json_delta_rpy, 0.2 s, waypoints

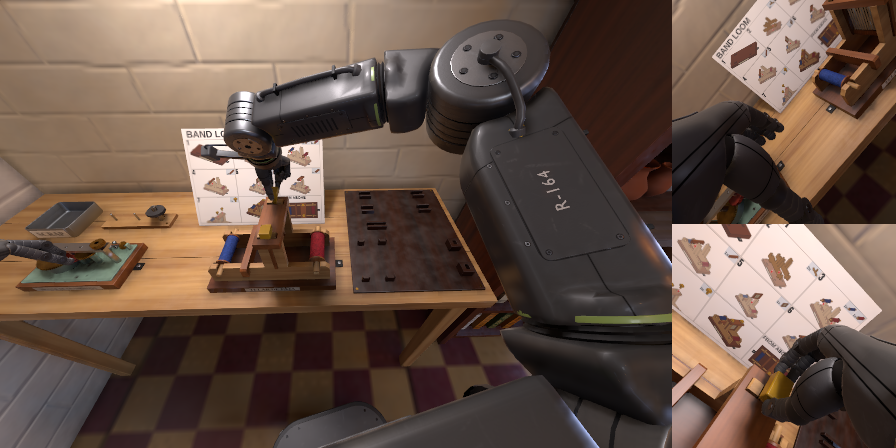R 575 23 218, -8 4 -100, 98 -20 -9, 24, tips 12 22 106, 19 58 104, 4 58 102, -8 34 55, -18 33 50. L 402 381 237, 0 0 -100, -91 42 0, 81, tips 13 10 103, 18 -89 104, 3 -90 105, -11 -90 102, -24 -88 86. Base. Head -14 46. Camera 131 -18 541, 67 -17 -72, -25 -97 0

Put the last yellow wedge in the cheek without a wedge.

{"right": {"position": {"x": 0.9, "y": 0.2, "z": -8.7}, "grip": 0.11, "thumb": {"thumb_x": 0.0, "thumb_y": 10.1, "thumb_z": -2.0}, "index": {"index_x": -0.4, "index_y": -4.3, "index_z": -0.9}, "middle": {"middle_x": -0.6, "middle_y": -4.0, "middle_z": -1.1}, "ring": {"ring_x": 0.0, "ring_y": 0.0, "ring_z": -0.2}, "little": {"little_x": -0.4, "little_y": 0.0, "little_z": -0.5}}, "left": {"position": {"x": 0.1, "y": 0.0, "z": 0.0}}, "base": {"forward": 0.0, "left": -0.1, "turn_left": 0.0}}
